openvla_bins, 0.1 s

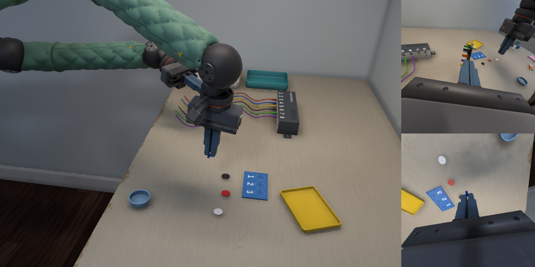R 23 37 828, -7 81 58, -94 -24 23, 3. L 6 -124 1017, 69 57 -44, -70 36 -62, 0. Camera 569, 1 -85 -52

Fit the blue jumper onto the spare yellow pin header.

131 114 140 130 134 135 0 128 127 128 128 128 128 0
